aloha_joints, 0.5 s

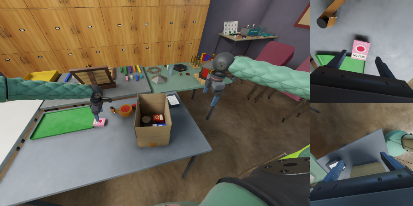R joints 24 85 -22 128 87 -94 -34, 541 -489 312, 0 0 -100, -96 27 0, 110. L joints 97 32 -125 95 88 -66 -40, 801 185 103, 1 17 -99, -98 22 3, 86. Torso joints 747. Base. Camera 142 -29 751, 69 -22 -68, -31 -95 0
[1.694, 0.558, -2.182, 1.654, 1.536, -1.160, -0.698, 0.78, 0.413, 1.478, -0.389, 2.241, 1.512, -1.641, -0.595, 1.00, 0.747, 0.000, 0.000, 0.000]

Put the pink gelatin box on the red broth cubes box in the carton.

[1.687, 0.548, -2.198, 1.639, 1.516, -1.171, -0.702, 0.78, 0.413, 1.480, -0.389, 2.242, 1.514, -1.640, -0.594, 1.00, 0.747, 0.000, 0.000, 0.000]
